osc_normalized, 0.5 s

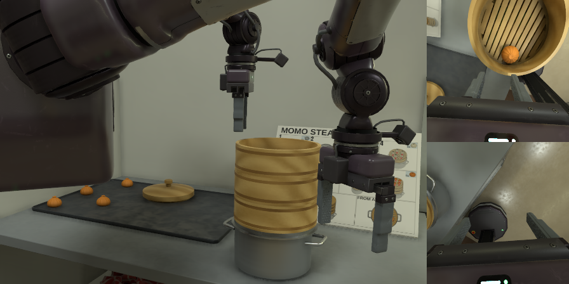R 473 -178 182, 0 0 -100, 0 -100 0, 110. L 445 153 308, 0 0 -100, -55 -83 0, 49. Base. Camera 61 -628 400, 37 92 -15, 93 -38 1

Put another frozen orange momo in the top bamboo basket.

[0.000, 0.008, 0.001, 0.000, 0.000, 0.000, -1.00, -0.243, 0.585, -0.378, 0.001, 0.007, 0.052, 0.10, 0.000, 0.000, 0.000]
